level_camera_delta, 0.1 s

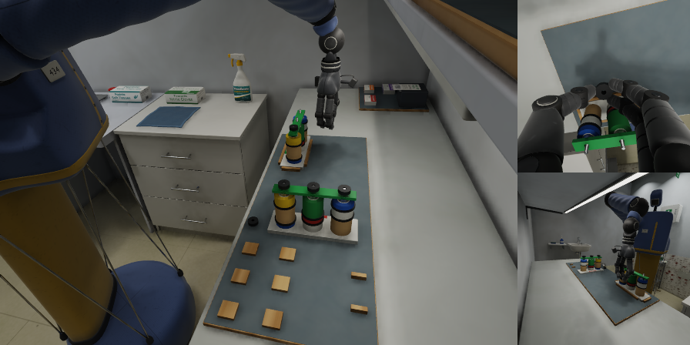R 206 462 968, 1 100 -1, -49 0 -87, 18, tips 0 -24 176, 15 17 178, -15 17 177. Camera 600, -5 56 83, 100 8 0

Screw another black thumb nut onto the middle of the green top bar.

R462474505500492502485t500514495i500491497m500491497
